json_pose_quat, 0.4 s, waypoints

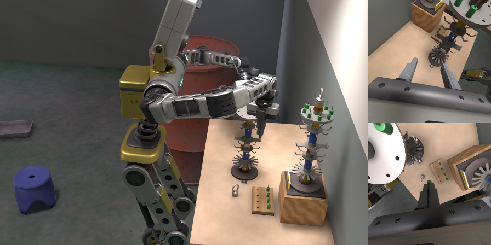R 439 -112 289, -1 -2 -100, 96 -26 0, 2. L 406 158 248, 28 -67 -68, -92 -39 0, 56. Base. Camera 339 -1601 1205, -11 85 -52, 99 14 1
{"right": {"position": [0.439, -0.112, 0.289], "rotation": [0.004, 0.795, 0.606, -0.008], "gripper": 0.002}, "left": {"position": [0.406, 0.158, 0.248], "rotation": [0.219, 0.765, -0.507, 0.332], "gripper": 0.056}, "base": [0.000, 0.000, 0.000]}

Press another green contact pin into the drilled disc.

{"right": {"position": [0.428, -0.046, 0.396], "rotation": [0.001, 0.792, 0.610, -0.003], "gripper": 0.000}, "left": {"position": [0.405, 0.158, 0.248]}}
